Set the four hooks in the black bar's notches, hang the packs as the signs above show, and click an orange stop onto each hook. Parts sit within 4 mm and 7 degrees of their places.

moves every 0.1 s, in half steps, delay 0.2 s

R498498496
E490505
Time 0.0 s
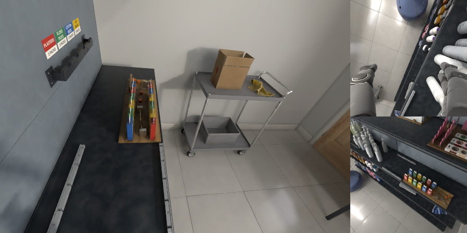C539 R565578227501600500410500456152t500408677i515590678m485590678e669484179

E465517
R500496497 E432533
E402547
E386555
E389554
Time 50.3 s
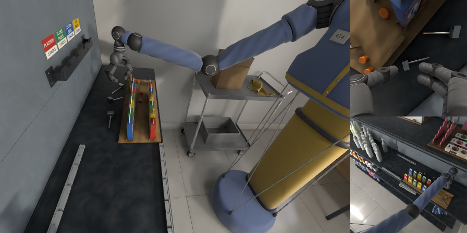C539 R430629485494600501424496435047t500463665i515533662m485533662e563584479

R487512470497598507500t500503499i500488500m500488500e463450461
R489510469488596504500t500505500i500495500m500495500
R489510471484590503500t500507500i500496500m500495500
R494508477488564500500
R500502486492538499500t500504500m500498500
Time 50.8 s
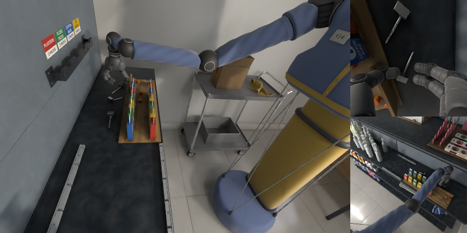C539 R425634478494600503403494522028t500471659i515521660m485522660e557576473

R501496494496518501500t500504500
R504496497498506500500t500504500
Rt500500499i500499500m500499500
Rt500503498i500497499m500496499
Rt500501500i500499500m500499500
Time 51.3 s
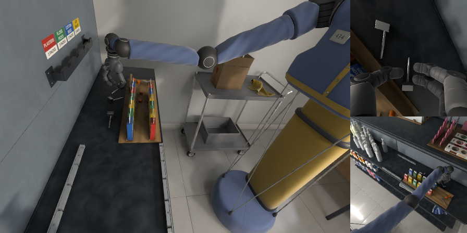C539 R424636475495600499412496547020t500477659i515519660m485520660e553570468

Ri500501500m500501500
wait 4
R504494501
hold
R506494501
hold
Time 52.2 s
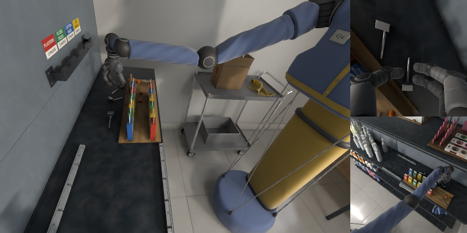C539 R424635476495600499412496547018t500478658i515520660m485520660e553570468

hold
R510520509501502496500
R513542518503502491500
R510542515503502493500
R507526505
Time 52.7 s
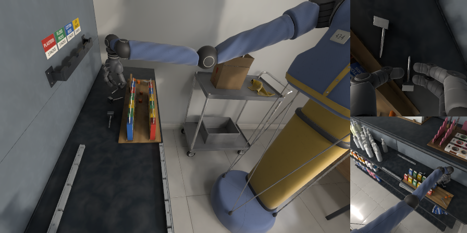C539 R425639477497600499412498548018t500478658i515520660m485520660e553569468

R508516499502500500500
R508508499
R506500501500500500500
R504498501
R504496501
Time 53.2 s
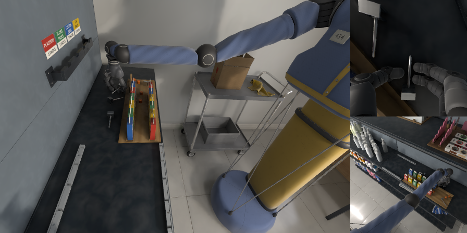C539 R426646478500600501412500548018t500478658i515520660m485520660e552567468

Rt500501500
Rt500504500i500496500m500496500
Rt500505500
Ri500496500m500495500
Rt500504500i500496500m500496500
Ri500496500m500496500
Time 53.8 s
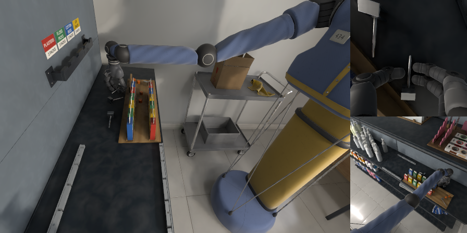C539 R426646478500600500412500548013t500482658i515517660m485517660e552567468

Rt500503500i500496500m500496500
Rt500503500i500496500m500496500
Rt500504500i500496500m500496500
Rt500499500i500496500m500501500
Rt500502499i500499499m500498499
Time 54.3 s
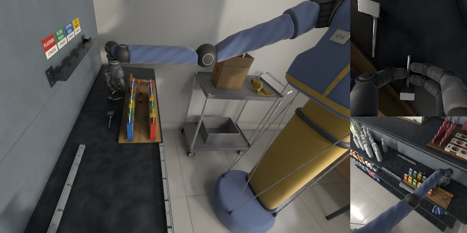C539 R426646478500600500412500548003t500486658i515512660m485512660e552567468

Rt500507495i500494496m500494496
Rt500513491i500491494m500489494
Rt500514491i500490494m500489494
R504486499i500489494m500489494
R504480501t500512494
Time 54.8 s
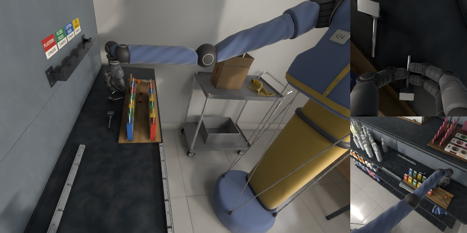C539 R426646478500600500412500548000t500488657i515510659m485510659e552567468

R504474501m500488494
R506468501500500502500i500490495m500490495
R504448501501494508500t500510494i500491496m500492496
R504426501502484512500t500508496i500493497m500494497
R502402500508456513500t500506497i500495498m500496498
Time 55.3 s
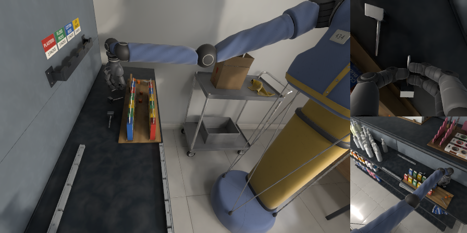C539 R426641478499600500412499548000t500489657i515509659m485508659e552568468

R498386498516428510500t500503498i500497499m500497499
R496380499522416509500t500501499i500499499m500499499
R493378497521412507500
R493388497521410505500
R493392497519410505500t500502499i500498500m500498500
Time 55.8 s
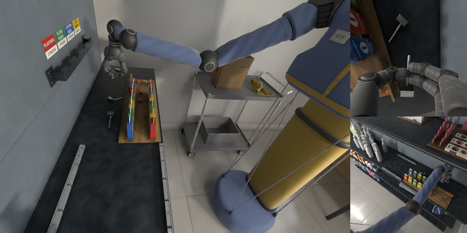C539 R425619478488599506401488510000t500489658i515509659m485508659e558578478

R493402497515410504500
R495410497511410502500
R495416497511410504500
R496422499511410508500
R495428497510410509500
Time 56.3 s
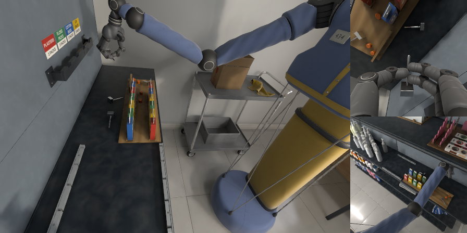C539 R422589477476597507435489425000t500488658i515508660m485508660e558577480

R496432499508414511500
R497450496506436509500
R500470498505462507500
R500484500505482503500
R502492500
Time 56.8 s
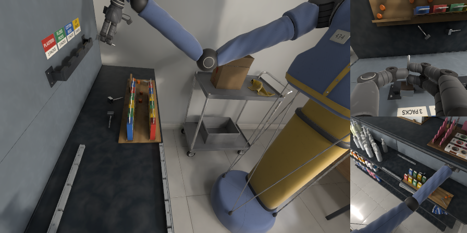C539 R420573477468594493503494400000t500488658i515508660m485508660e555573469

R504494499
hold
hold
hold
R504496497
hold
